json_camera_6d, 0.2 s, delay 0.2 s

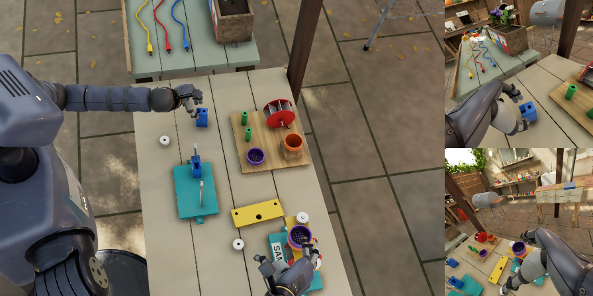R 137 235 1148, -27 -29 92, 94 -27 19, 96, tips 15 -12 123, 21 106 124, 4 106 125, -13 107 122, -28 104 102. L -81 -128 1612, 37 51 78, -6 85 -52, 42, tips 15 -18 124, 23 -75 126, 7 -75 125, -10 -40 66, -21 -39 59. Base. Camera 1403, 2 -52 -86
{"right": {"position": [0.137, 0.235, 1.148], "rotation": [-0.195, -0.918, -0.345, 0.944, -0.271, 0.187], "gripper": 0.096, "thumb": [0.015, -0.012, 0.123], "index": [0.021, 0.106, 0.124], "middle": [0.004, 0.106, 0.125], "ring": [-0.013, 0.107, 0.122], "little": [-0.028, 0.104, 0.102]}, "left": {"position": [-0.081, -0.128, 1.612], "rotation": [0.928, -0.144, -0.344, -0.063, 0.850, -0.523], "gripper": 0.042, "thumb": [0.015, -0.018, 0.124], "index": [0.023, -0.075, 0.126], "middle": [0.007, -0.075, 0.125], "ring": [-0.010, -0.040, 0.066], "little": [-0.021, -0.039, 0.059]}, "base": [0.000, 0.000, 0.000]}

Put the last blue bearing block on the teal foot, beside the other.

{"right": {"position": [0.138, 0.235, 1.148], "rotation": [-0.195, -0.918, -0.345, 0.944, -0.272, 0.187], "gripper": 0.096, "thumb": [0.015, -0.012, 0.123], "index": [0.021, 0.106, 0.124], "middle": [0.004, 0.106, 0.125], "ring": [-0.013, 0.107, 0.122], "little": [-0.028, 0.104, 0.102]}, "left": {"position": [-0.070, -0.112, 1.637], "rotation": [0.928, -0.133, -0.349, -0.071, 0.854, -0.516], "gripper": 0.028, "thumb": [0.015, -0.029, 0.123], "index": [0.023, -0.067, 0.124], "middle": [0.007, -0.070, 0.124], "ring": [-0.010, -0.040, 0.064], "little": [-0.022, -0.039, 0.058]}, "base": [0.000, 0.000, 0.000]}
